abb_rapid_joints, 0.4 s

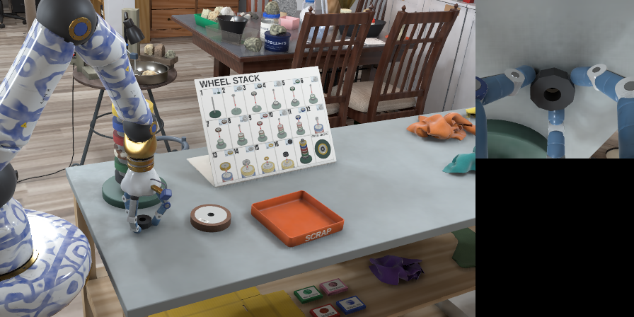R joints -11 25 33 131 -26 31 -130, 313 223 14, 0 0 -100, -96 -27 0, 41, tips 0 -30 145, 23 13 145, -23 16 145. Torso joints 533. Base. Camera 477 -881 732, 4 90 -44, 100 -2 6
MoveAbsJ [-11.5,24.5,33.5,131.3,-26.2,30.6,-129.9], vmax, fine, tool0;
g_MoveTo 40.6;
Set_thumb [0.0,-30.3,145.3];
Set_index [23.3,13.2,145.0];
Set_middle [-23.1,15.5,145.4];
Set_torso [532.9];
Set_base [0.0,0.0,0.0];

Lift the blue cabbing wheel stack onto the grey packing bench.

MoveAbsJ [-11.3,24.3,33.7,131.2,-26.0,30.9,-130.1], vmax, fine, tool0;
g_MoveTo 67.1;
Set_thumb [0.0,-44.5,146.6];
Set_index [33.0,19.3,146.4];
Set_middle [-39.2,21.5,146.6];
Set_base [0.0,0.1,0.0];
